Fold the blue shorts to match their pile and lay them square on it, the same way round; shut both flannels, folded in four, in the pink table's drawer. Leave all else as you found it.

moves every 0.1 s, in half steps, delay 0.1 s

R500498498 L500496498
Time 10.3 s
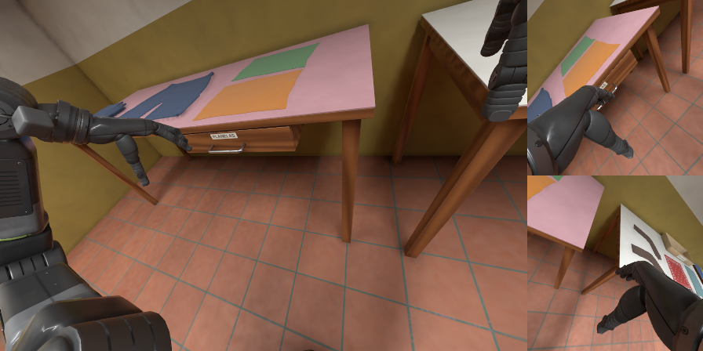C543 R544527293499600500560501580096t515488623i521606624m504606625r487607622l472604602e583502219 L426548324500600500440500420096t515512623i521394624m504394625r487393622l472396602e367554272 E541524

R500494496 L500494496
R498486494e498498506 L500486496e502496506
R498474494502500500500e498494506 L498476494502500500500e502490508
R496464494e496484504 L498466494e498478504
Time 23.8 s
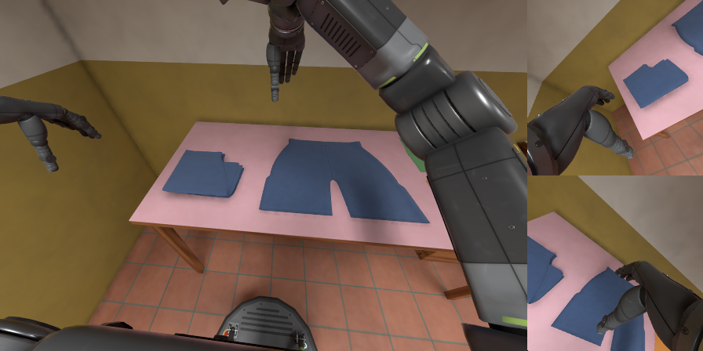C547 R507544366500600499508501600096t515488623i521605624m504606625r487606622l472604603e566534308 L391565330500600500491500400096t515511623i521395624m504394625r487394622l472396603e365562247 E506546

R485518477500482500500t500512501i500489501m500488500r500488500l500492504e520496495 L500512510500504500500t500488501i500511501m500512500r500512500l500508504
R481522469500476500500t500512500i500488500m500488500r500488500e528496493 L501516512500506500500t500488500i500512500m500512500r500512500
R474530461500470500500t500511500i500489500m500488500r500488500l501495502e526500495 L501518516500508500500t500489500i500511500m500512500r500512500l501505502
R470532457500466500500t500512500i500489500m500488500r500488500l501493503 L501520518500508500500t500488500i500511500m500512500r500512500l501507503
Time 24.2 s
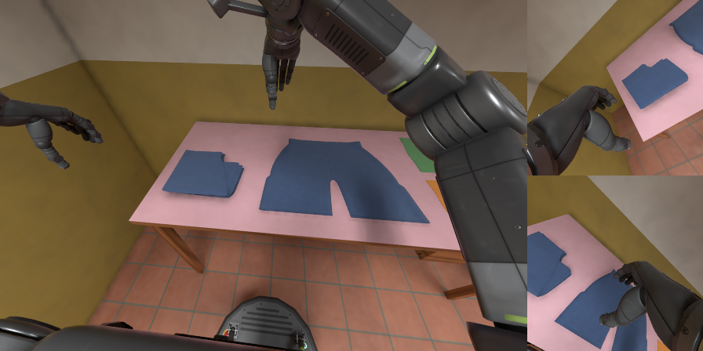C547 R502550359500600500489500599068t515505624i521588626m504588625r488588622l472595607e571534307 L390569333500600500486500401068t515495624i521412626m504412625r488412622l472405607e365562248 E506546

R468536455500464500500t500505500i500499500m500499500r500495500l500492503 L501524520500508500500t500495500i500501500m500501500r500506500l500509503
R468536455500464502500t501517499i500493500m500497500r500496500l500491502 L499524520502508500500t501483499i500507500m500503500r500505500l500510502
R468536455498464502500t500503500i500496500m500495500r500497500 L499524520502508500500t500497500i500504500m500505500r500503500l500506500
R470534455498464500500t500501500m500495500l500496500 L501524518500510500500t500499500m500505500l500503500
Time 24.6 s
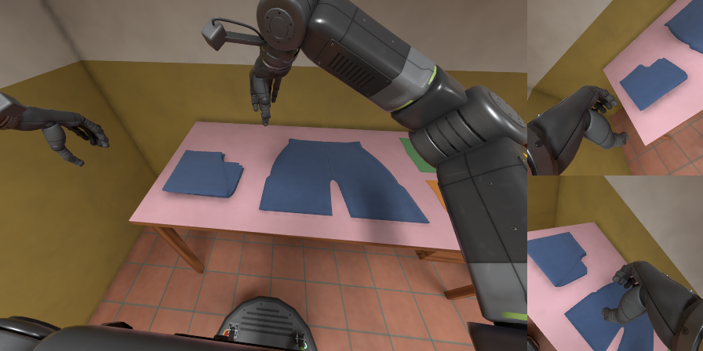C547 R496557351500600500468500595051t516517624i521581626m504584625r488583622l473585610e575540308 L390574337500600500482500402050t516483624i521419626m504416625r488418622l473416609e365562248 E506546

R468534453500464500500t500503500i500497500m500498500 L501522518500510500500t500497500i500503500m500502500l500501500
R468536455500466502500t500499500i500499500m500499500 L501522520500508500500t500502500i500501500m500501500
R468536455500466502500 L501522520502508500500
R468534455500464500500 L501524520502508502500
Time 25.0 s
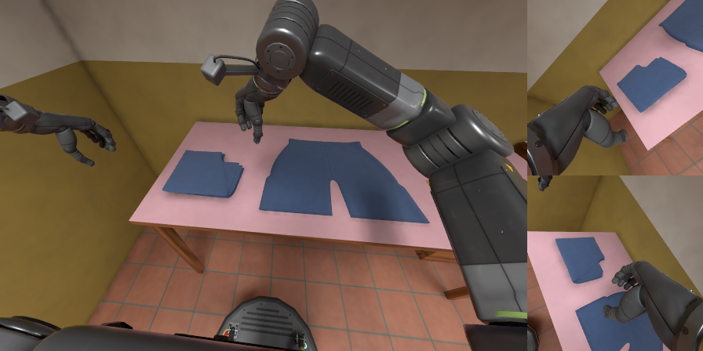C547 R489565341500600500443500582051t515515624i521580626m504581625r488581622l472583610e576546309 L389580342500600500474500403051t515486624i521420626m504419625r488419622l472417609e365560249 E506546

R468534455500464500500 L499524520500508502500
R468534455500464500500t500499500 L501524518500508500500
R468536455498464500500 L501522518500508500500
R468536453498464500500e494522502 L501524520502508500500
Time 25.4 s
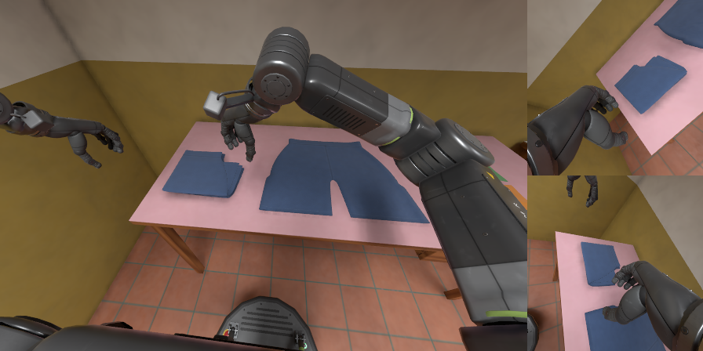C547 R484571333500600500426500568052t515514624i521580626m504581625r488581622l472583610e575553309 L389584345500600500470500405052t515487624i521420626m504419625r488419622l472417609e365556250 E506546

R468534455500466500500e492522502 L501522520502508500500
R470534455500466502500 L501524518500508500500
R468536455500464502500 L499522518500508500500
R468536455500464500500 L501524520500508500500
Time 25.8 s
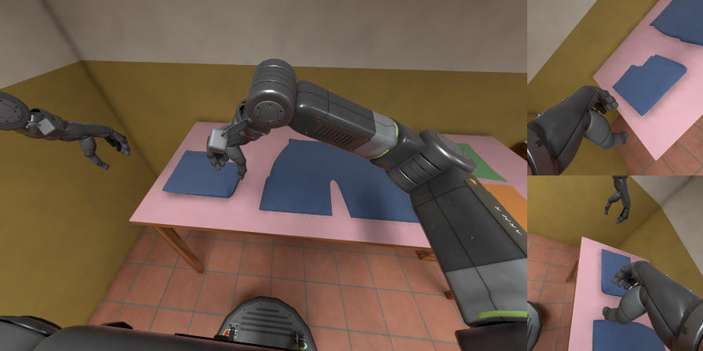C547 R477579324500600500412500548052t515514624i521580626m504581625r488581622l472583610e573558310 L388590350500600500464500407052t515487624i521420626m504419625r488419622l472417609e365551252 E506546

R468534455500464500500 L501522520500508500500
R468534455500466500500 L499522520500510500500
R470536455500466500500 L501522520502510500500
R468536453500464500500 L501524520502508500500
